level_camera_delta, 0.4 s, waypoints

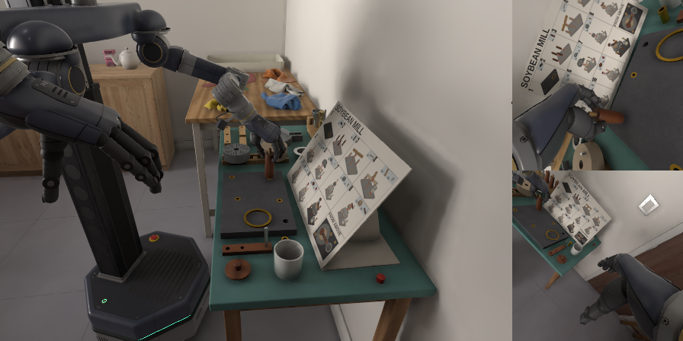R -191 207 317, 0 100 0, 94 0 34, 96, tips 15 -12 123, 21 106 124, 4 106 125, -13 107 122, -28 104 102. L 39 452 853, 14 96 23, -90 3 44, 23, tips 15 -28 124, 24 -66 125, 6 -66 125, -10 -43 56, -22 -42 51. Base. Camera 1301, 0 51 86, 100 1 0

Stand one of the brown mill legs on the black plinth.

R500500500500500500500 L500503501501562501485t502484496i499509497m500507498r500500500l500500500 B500500500
